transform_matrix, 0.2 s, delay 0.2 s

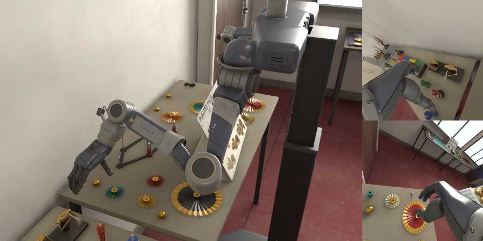R 280 -638 992, 0 0 -100, -51 -86 0, 28, tips 15 26 124, 23 68 126, 6 68 126, -10 41 66, -21 39 60. L 443 479 1021, 0 0 -100, -54 -84 0, 96, tips 15 12 123, 21 -106 124, 4 -106 125, -13 -107 122, -28 -104 102. Base. Camera -148 1169 1735, 34 -79 -50, -92 -39 0
right matrix: 0.858 -0.513 0.001 0.280 -0.513 -0.858 0.005 -0.638 -0.002 -0.005 -1.000 0.992; gripper: 0.028; thumb: 0.015 0.026 0.124; index: 0.023 0.068 0.126; middle: 0.006 0.068 0.126; ring: -0.010 0.041 0.066; little: -0.021 0.039 0.060
left matrix: 0.842 -0.540 0.000 0.443 -0.540 -0.842 0.000 0.479 0.000 0.000 -1.000 1.021; gripper: 0.096; thumb: 0.015 0.012 0.123; index: 0.021 -0.106 0.124; middle: 0.004 -0.106 0.125; ring: -0.013 -0.107 0.122; little: -0.028 -0.104 0.102
base: 0.000 0.000 0.000

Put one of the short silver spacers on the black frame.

right matrix: 0.735 -0.678 -0.002 0.233 -0.678 -0.735 0.000 -0.710 -0.001 0.002 -1.000 0.938
left matrix: 0.842 -0.540 0.000 0.443 -0.540 -0.842 -0.001 0.478 0.001 0.001 -1.000 1.021
